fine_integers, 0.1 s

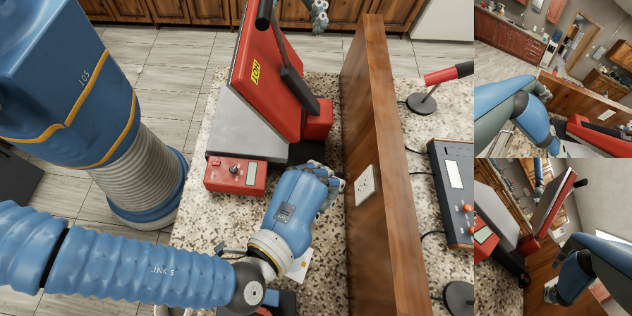R 910 -294 170, 61 40 -69, 8 83 55, 38, tips 27 31 198, 27 118 199, 11 70 119, -19 65 107. L 808 229 255, 13 -83 -55, -96 -24 13, 154, tips 26 17 196, 37 -167 199, 7 -168 200, -22 -169 194. Camera 776 -536 781, -13 45 -88, 99 15 -7
91019,-29410,16996,3484,24194,6956,3751,2694,3069,19772,2684,11809,19936,1090,7011,11932,-1860,6474,10650,80847,22857,25539,18518,-13525,8826,15360,2639,1727,19639,3710,-16703,19851,703,-16764,19956,-2207,-16857,19365

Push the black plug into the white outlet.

93087,-28152,15426,1272,24802,4702,3748,2692,3033,19776,2658,11830,19935,1143,7022,11933,-1862,6471,10583,80858,22881,25527,18502,-13524,8832,15360,2638,1727,19639,3711,-16702,19851,703,-16764,19956,-2208,-16857,19366
